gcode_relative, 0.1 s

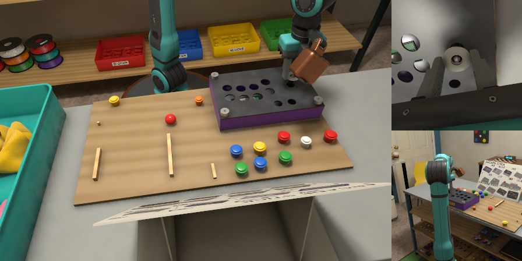R 617 211 114, 0 0 -100, 34 94 0, 38. Camera 1074 -308 610, -61 25 -75, 45 89 -6

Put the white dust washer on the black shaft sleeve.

G91 G1 X0.0 Y0.0 Z0.0 A0.0 B0.0 C0.0 S25.7
